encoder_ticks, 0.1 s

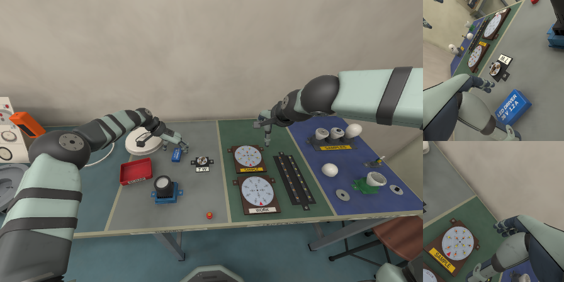R joints 155 29 31 115 41 -6 -15, 516 -204 1072, 0 0 -100, 100 0 0, 81, tips 13 -10 103, 18 89 104, 3 90 105, -11 90 102. L joints 104 16 36 54 3 -58 -106, 608 121 901, 7 0 -100, 13 99 1, 81, tips 12 10 103, 20 -88 105, 5 -85 105, -8 -33 55. Torso joints 721. Base. Camera 135 -6 1454, 68 -5 -73, -7 -100 0
3814,2382,2405,3358,2518,1981,1882,81,13,-10,103,18,89,104,3,90,105,-11,90,102,3233,2234,2453,2660,2087,1388,845,81,12,10,103,20,-88,105,5,-85,105,-8,-33,55,721,0,0,2048

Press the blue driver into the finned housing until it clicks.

3814,2382,2405,3358,2518,1981,1882,81,13,-10,103,18,89,104,3,90,105,-11,90,102,3233,2234,2453,2660,2087,1388,845,81,12,11,104,20,-89,105,5,-89,105,-8,-33,55,721,0,0,2048
